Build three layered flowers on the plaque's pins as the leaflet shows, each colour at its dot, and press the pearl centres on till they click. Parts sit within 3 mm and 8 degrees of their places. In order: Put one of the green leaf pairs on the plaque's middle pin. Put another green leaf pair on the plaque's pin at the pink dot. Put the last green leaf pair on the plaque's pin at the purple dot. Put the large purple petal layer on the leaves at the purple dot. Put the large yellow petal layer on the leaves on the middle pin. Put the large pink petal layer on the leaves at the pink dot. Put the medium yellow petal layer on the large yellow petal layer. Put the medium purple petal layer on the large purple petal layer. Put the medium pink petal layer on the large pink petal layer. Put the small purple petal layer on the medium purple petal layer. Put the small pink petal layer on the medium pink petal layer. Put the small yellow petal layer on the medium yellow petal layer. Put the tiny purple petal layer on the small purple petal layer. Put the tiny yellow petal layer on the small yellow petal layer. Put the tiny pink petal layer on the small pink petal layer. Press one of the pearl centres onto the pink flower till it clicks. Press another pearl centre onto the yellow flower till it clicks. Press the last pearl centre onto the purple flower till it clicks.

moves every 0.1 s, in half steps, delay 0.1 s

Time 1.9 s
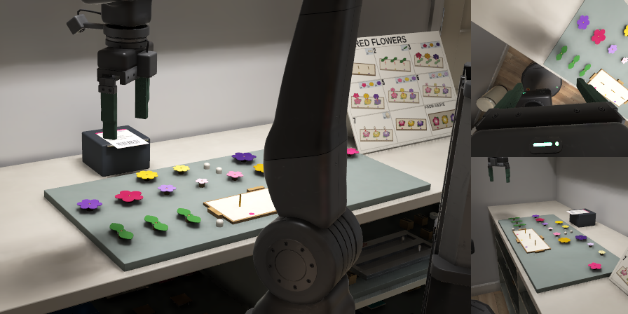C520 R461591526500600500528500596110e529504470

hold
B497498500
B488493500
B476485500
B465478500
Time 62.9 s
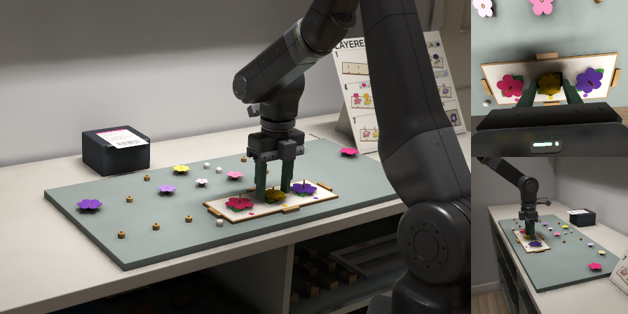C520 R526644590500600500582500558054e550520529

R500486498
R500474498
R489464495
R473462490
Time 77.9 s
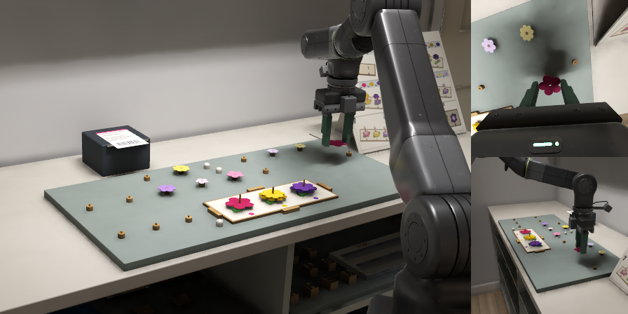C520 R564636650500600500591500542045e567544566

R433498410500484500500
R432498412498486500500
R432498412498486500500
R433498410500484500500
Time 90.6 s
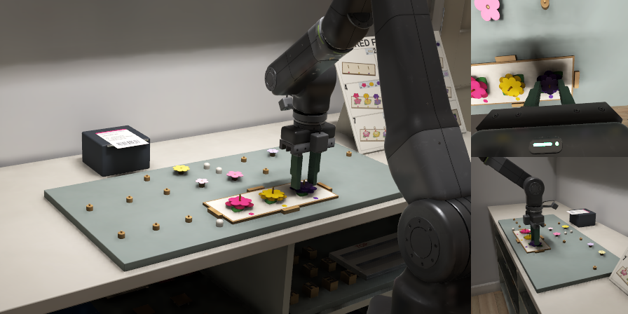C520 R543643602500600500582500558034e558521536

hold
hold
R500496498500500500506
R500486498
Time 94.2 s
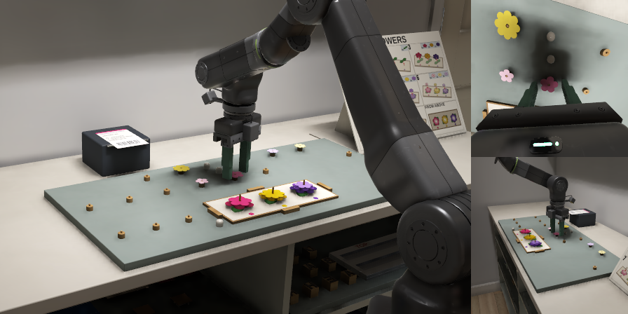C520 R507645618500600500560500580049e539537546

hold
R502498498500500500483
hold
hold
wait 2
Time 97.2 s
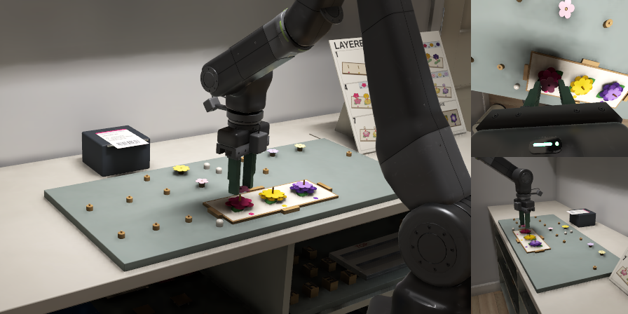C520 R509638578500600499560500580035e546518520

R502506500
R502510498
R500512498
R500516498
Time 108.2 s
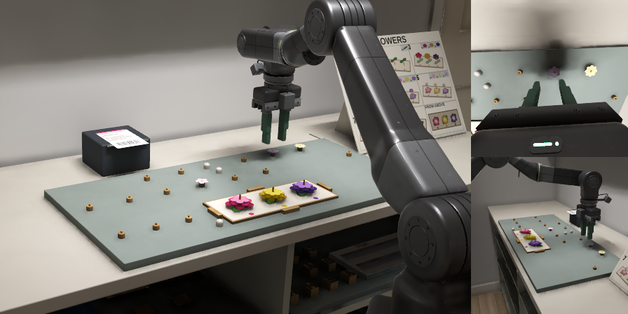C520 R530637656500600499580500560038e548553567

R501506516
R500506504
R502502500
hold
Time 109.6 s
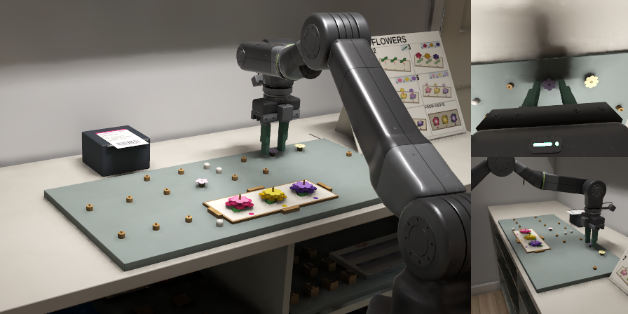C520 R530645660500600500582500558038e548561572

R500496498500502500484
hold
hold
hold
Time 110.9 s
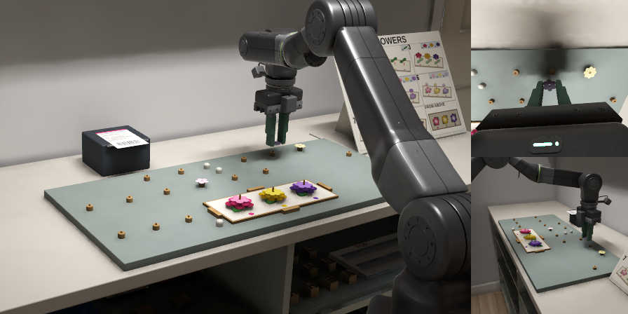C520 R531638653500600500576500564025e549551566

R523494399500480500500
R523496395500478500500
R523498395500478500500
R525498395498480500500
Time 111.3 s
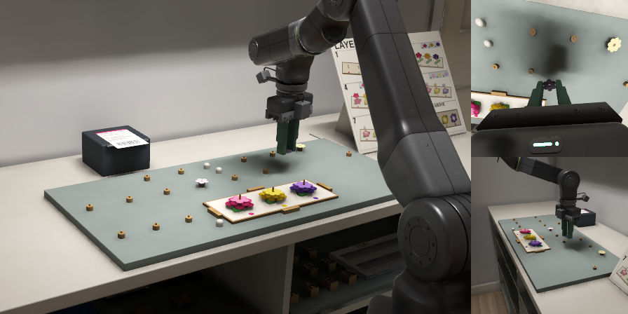C520 R536636632500600500565500576025e553534552

R523498397498480500500
R519500406500478500500
R517502420500478498500
R513502443498482498500
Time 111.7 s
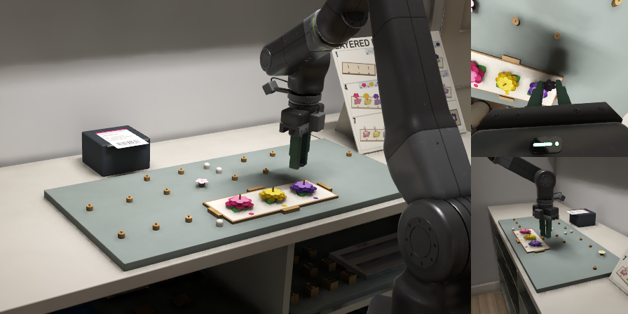C520 R541636610499600500552500585025e558522538

R509504463498486500500
R504504482500492500500
R501502492
hold
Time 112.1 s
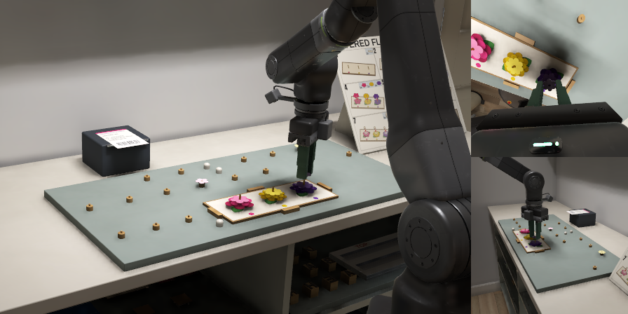C520 R543637602500600500543500590025e559519533

hold
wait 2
R502504498
R502508498500498500500
R502510498
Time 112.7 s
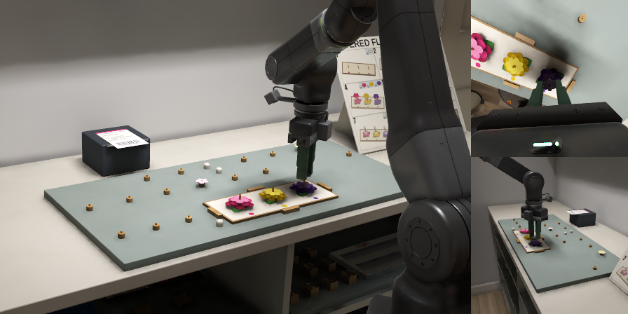C520 R543638602500600500543500590025e559519533

R500510498
R500510498
R500510498
R500508498
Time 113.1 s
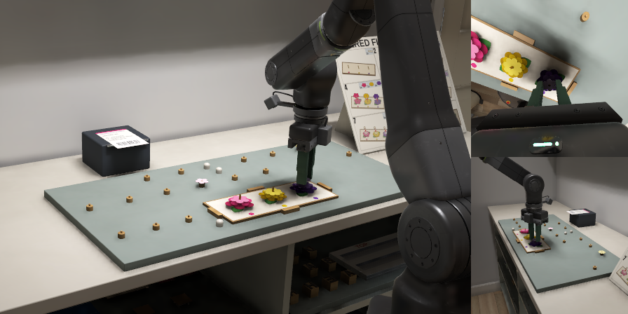C520 R543641602500600500542500591025e558520534

R500504498
R502502498
hold
hold
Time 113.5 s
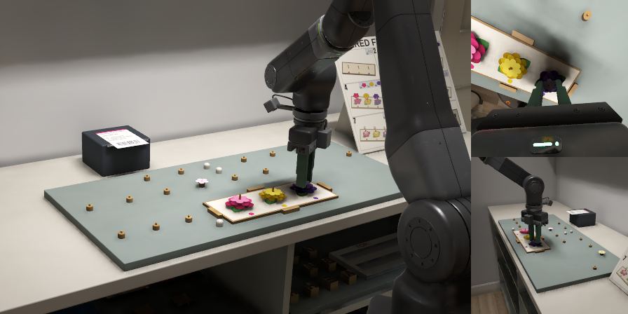C520 R543642602500600500542500591025e558521535

hold
R500498498500500500509
hold
hold
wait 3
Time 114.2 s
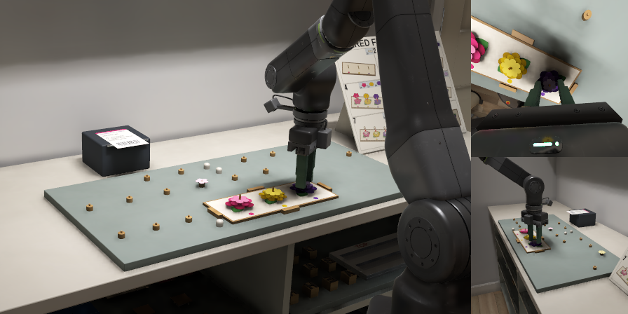C520 R543642602500600500542500591034e558521535

R500492498500500500506
R500480498
R501472506
R504472518500502500500
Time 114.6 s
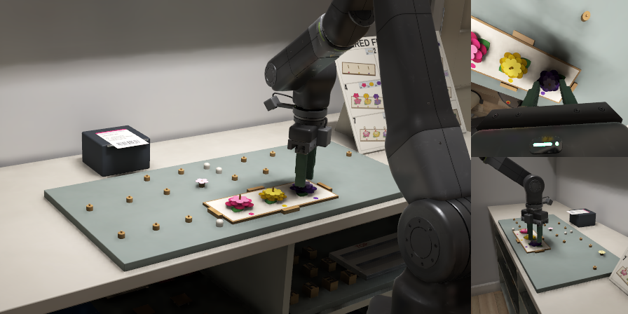C520 R543640602500600500542500591040e558520534

R503480538500504500500
R506492562500504500500
R508498584500506500500
R507500596
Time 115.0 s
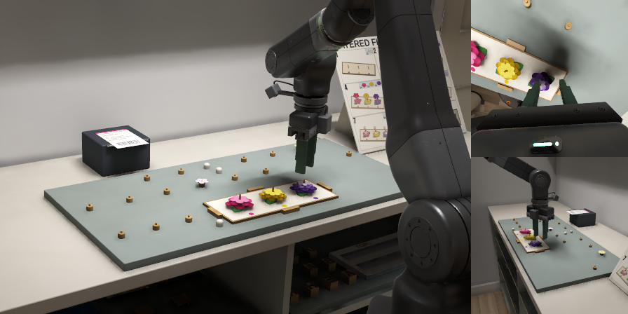C520 R544636610500600499544500590040e559522538

R507498600502504500500
R507498602502506500500
R509498602
R507500602502504502500
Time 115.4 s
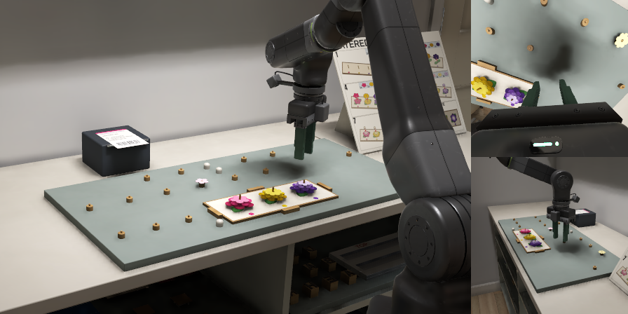C520 R545636632500600499548500588040e557533552

R507500602502506502500
R507498602
R509500596500504500500
R506502584502506500500
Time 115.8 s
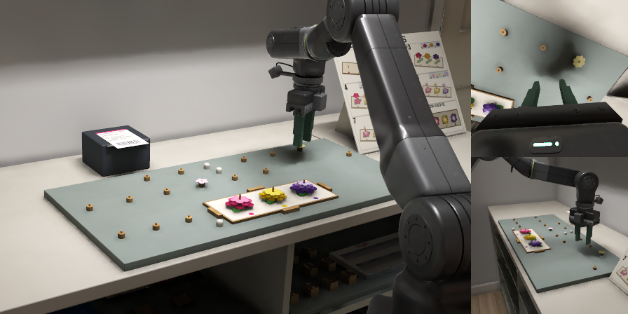C520 R546636655500600499550501586040e557549568

R504506566
R504508544502504500500
R504510524
R501506508
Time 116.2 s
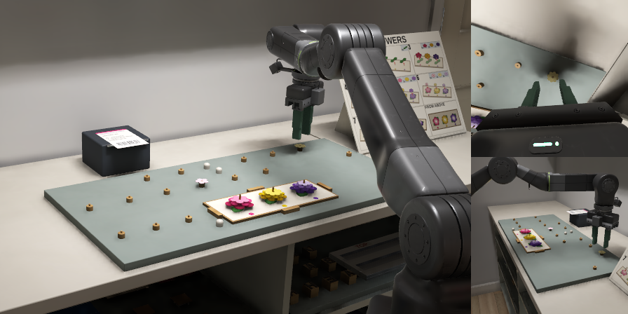C520 R547638670500600499553500585040e556568579

R500502500
hold
hold
hold
R502510498
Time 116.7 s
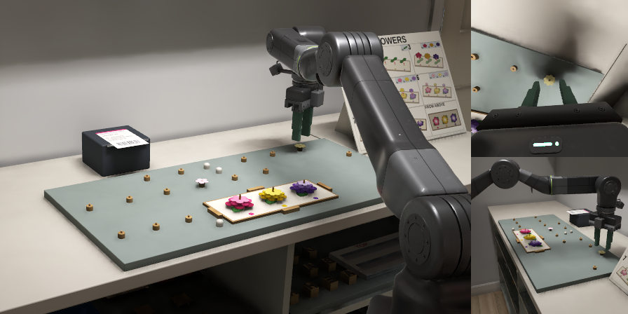C520 R547639672500600500554500584040e556570580

R502524498
R502526498
R500518498
R500510496
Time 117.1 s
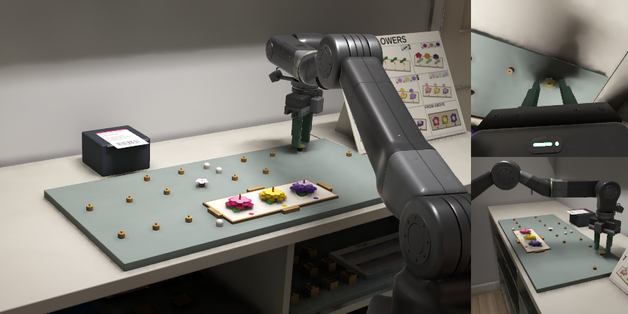C520 R547644672500600500554500584040e556571580

R500506496
R502500498
hold
R502498498
R502498498500500500484
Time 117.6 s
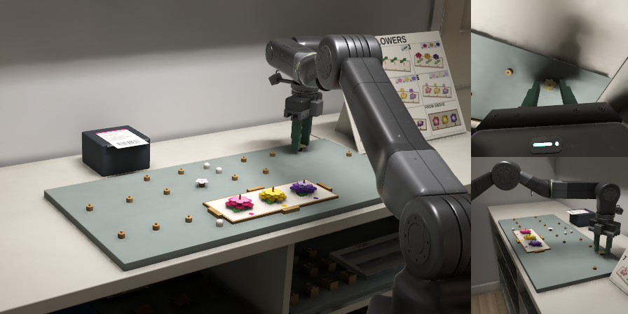C520 R547645672500600500554500584040e556572580

hold
hold
hold
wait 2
R500490496
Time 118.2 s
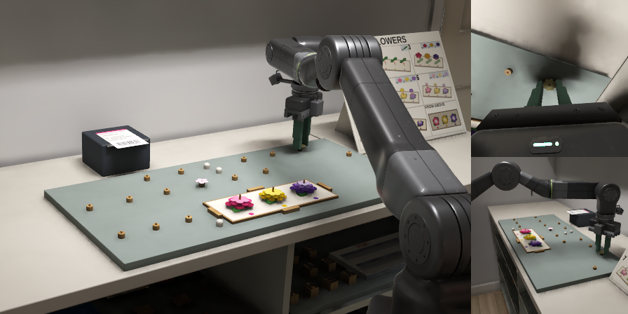C520 R547645672500600500554500584026e556572580

R499480494
R497468484500504500500
R493462470500508500500
R487464445500510500500
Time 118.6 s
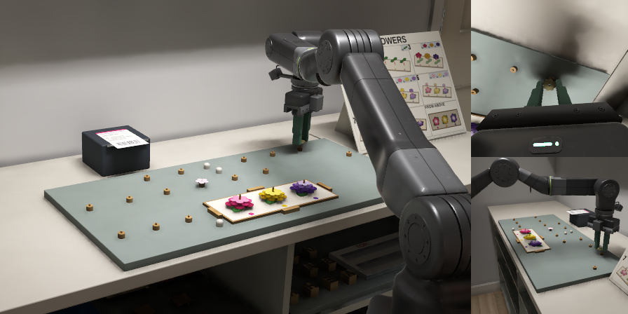C520 R547641670500600500555500583026e556569579

R483472421500512500500
R477482406500512500500
R475492398500512500500
R474498394500512500500
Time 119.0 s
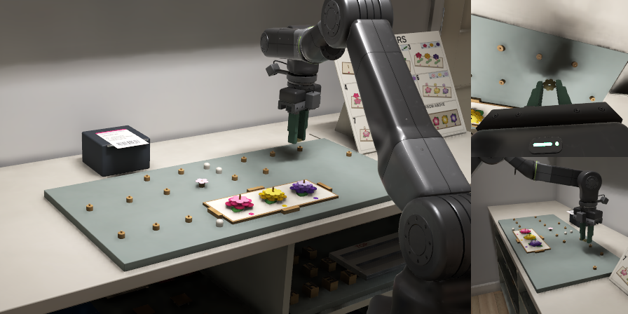C520 R542636652500600500562500578026e555550567

R472498392500512500500
R474498392500512500500
R474498394498512500500
R474498394498512500500
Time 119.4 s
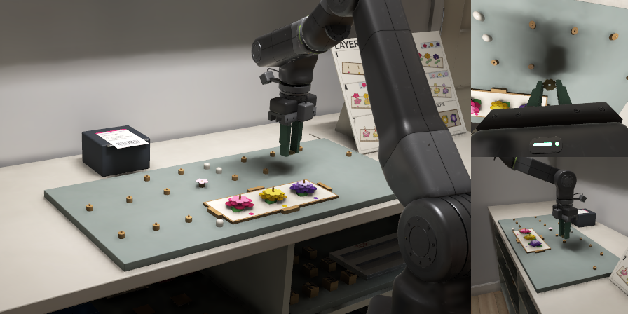C520 R536636629500600501569499572026e554534552

R472498394500512500500
R472498394500512500500
R474498396498512500500
R477500406498512500500
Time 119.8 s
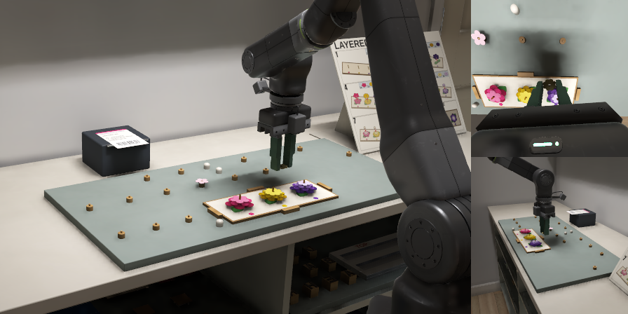C520 R530636606500600500576499565026e553523537

R481502419500512502500
R487504443500510502500
R491504465498508500500
R494502482
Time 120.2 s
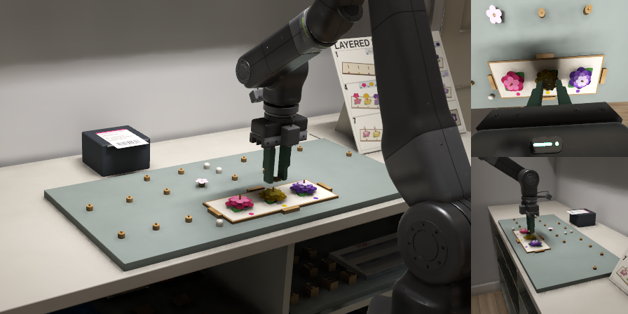C520 R527637591500600501581500559026e553518527

R499502490500502500500
hold
hold
hold
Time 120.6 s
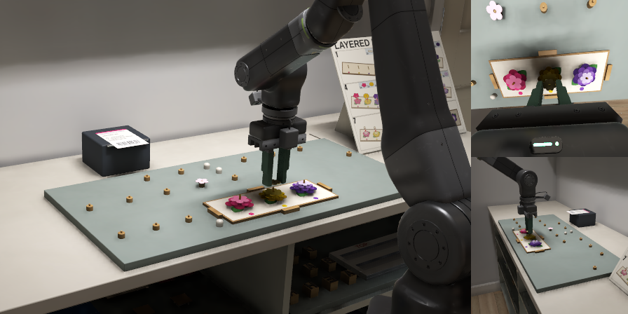C520 R526638590500600500582500557026e553517525

hold
R500502500
R500506500
R500510498
R502512498
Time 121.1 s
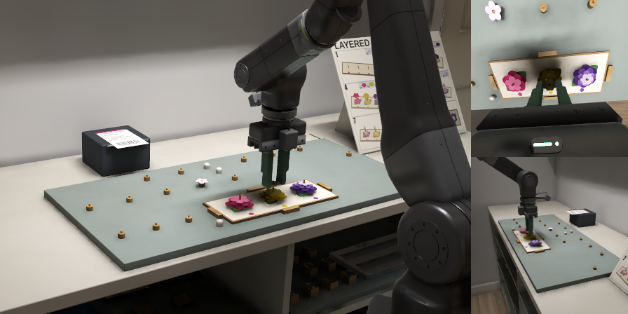C520 R526639590500600500582500557026e553518526

R502512498
R500510498
R500506498
R502504498
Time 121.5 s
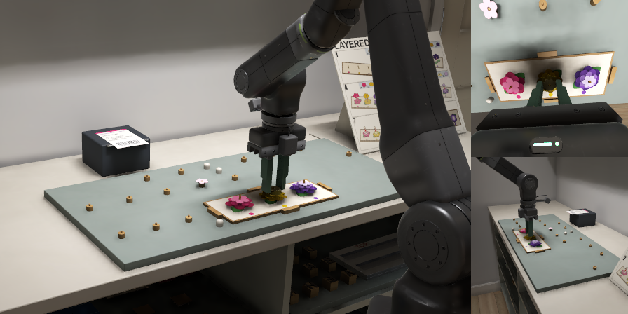C520 R526641590500600500582500557026e552519527

hold
hold
hold
R500498498500500500509
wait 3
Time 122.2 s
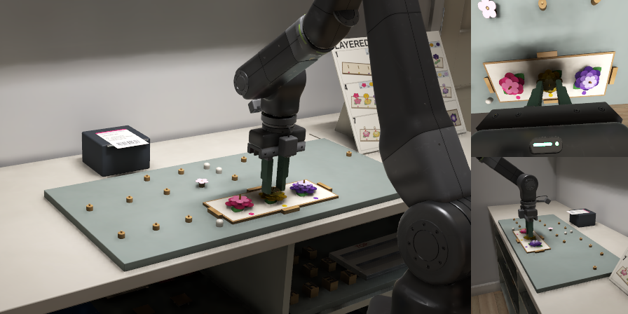C520 R526642590500600500582500557026e551519528

hold
hold
R502492498500500500505
R502480498
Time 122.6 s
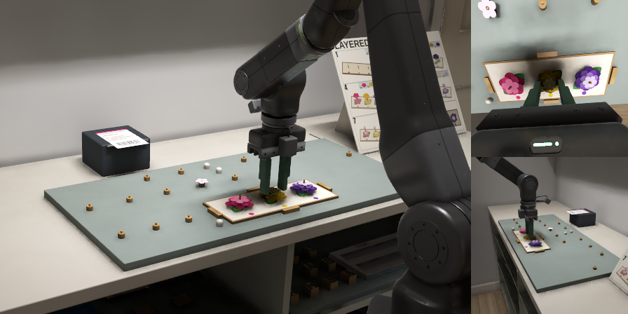C520 R526642590500600500582500557040e551519528

R496472500500496500500
R484472503500492500500
R469480511500490500500
R450492521500488500500
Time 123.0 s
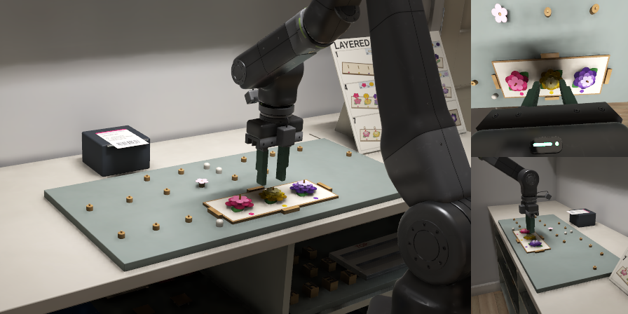C520 R524637591500600500580500561040e552518526

R434498528500486500500
R425500531500484500500
R423498533500484500500
R421498533500484500500
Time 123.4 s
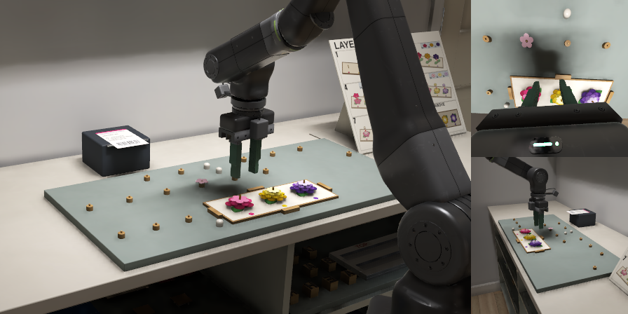C520 R509636597500600499572500569040e545523530

R425500531502486502500
R434504526502486502500
R450506521500486502500
R467510513500488500500
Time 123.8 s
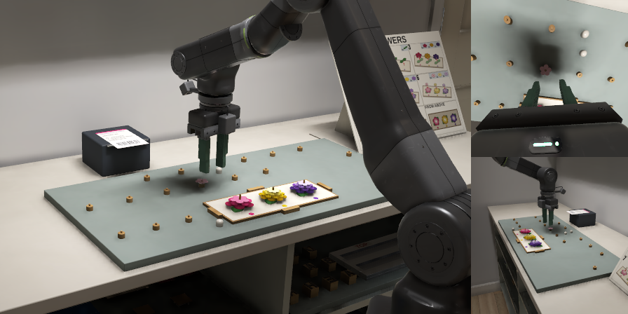C520 R494637604500600500564500577040e536530535

R482510506500492500500
R492508501
hold
hold
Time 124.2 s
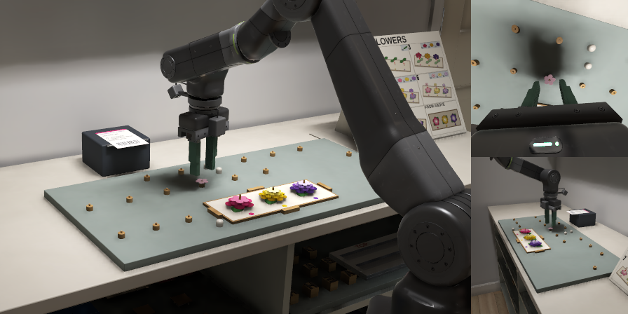C520 R490639606500600499560500580040e532534538

hold
R502510498
R502524498
R502526500
R502520498
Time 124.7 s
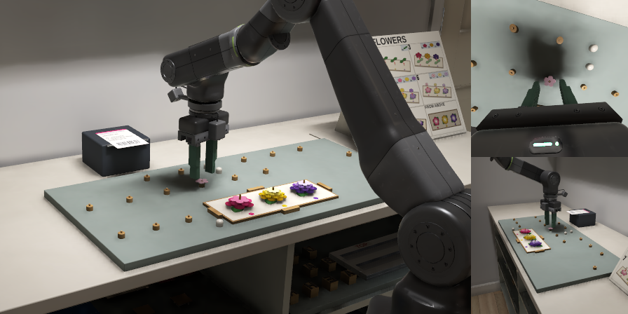C520 R490642606500600499560500580040e531535539

R502512498
hold
R502500498
R502498498502500500483
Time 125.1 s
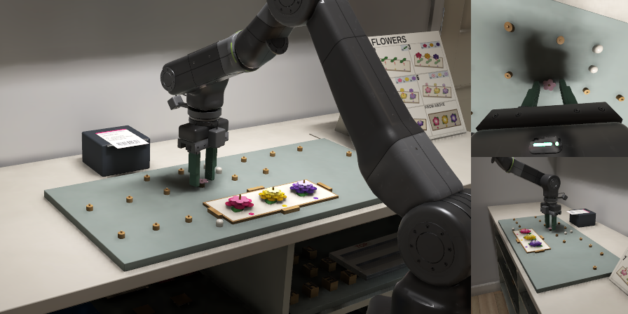C520 R490645606500600499560500580040e530536540

hold
hold
hold
hold
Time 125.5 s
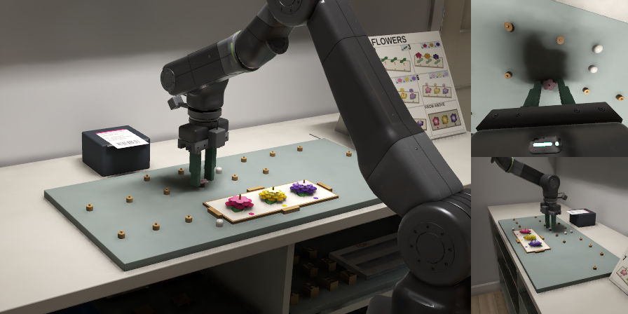C520 R490645606500600500561500580025e530536539

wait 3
R500490498
R502480496500502502500
R509470487500510502500
R518464476500522500500
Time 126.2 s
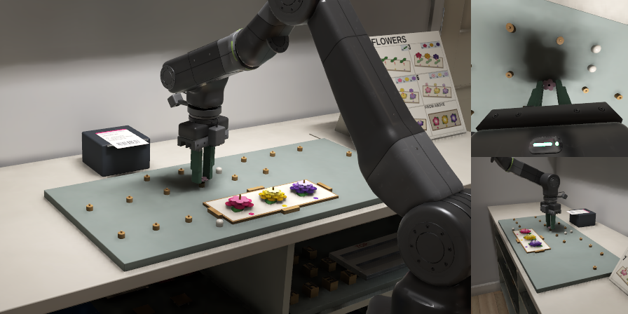C520 R490643606500600500561500579025e531535539

R530464457500532500500
R542474438500536500500
R552484427500536500500
R555494423500536500500
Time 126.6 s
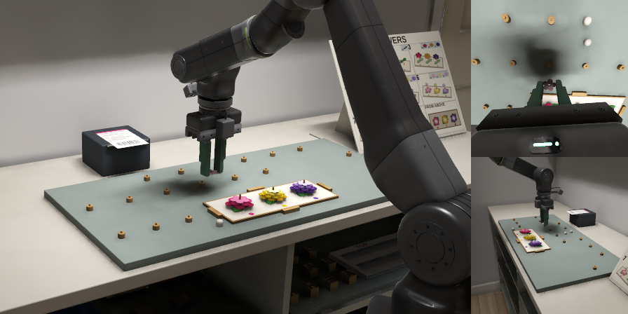C520 R496637597500600500576500564025e537527531

R552500427500536500500
R544500436498536500500
R532502455498532500500
R522504472500524498500
